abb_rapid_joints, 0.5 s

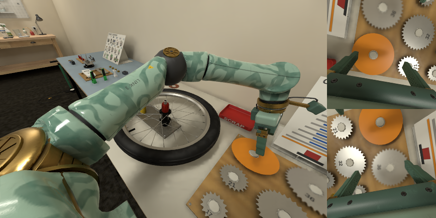R joints 106 32 -85 76 133 -100 -16, 617 -137 123, 1 32 -95, 100 0 1, 110. L joints 118 14 -108 67 143 -82 -19, 616 23 120, 0 -30 -95, -100 1 -1, 110. Torso joints 210. Base. Head 47 37. Camera 184 66 451, 54 59 -60, 73 -68 0
T_ROB_R: MoveAbsJ [105.6,31.8,-84.8,75.5,133.4,-99.5,-15.9], vmax, fine, tool0;
T_ROB_R: g_MoveTo 110.0;
T_ROB_L: MoveAbsJ [118.1,13.6,-107.6,67.4,143.2,-81.7,-19.4], vmax, fine, tool0;
T_ROB_L: g_MoveTo 110.0;
Set_torso [210.4];
Set_base [0.0,0.0,0.0];
Set_head [47.2,36.9];

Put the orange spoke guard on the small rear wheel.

T_ROB_R: MoveAbsJ [105.5,32.2,-84.8,75.8,133.4,-99.5,-16.1], vmax, fine, tool0;
T_ROB_L: MoveAbsJ [118.2,13.3,-107.6,67.3,143.1,-81.7,-19.2], vmax, fine, tool0;
Set_base [19.1,77.1,0.0];
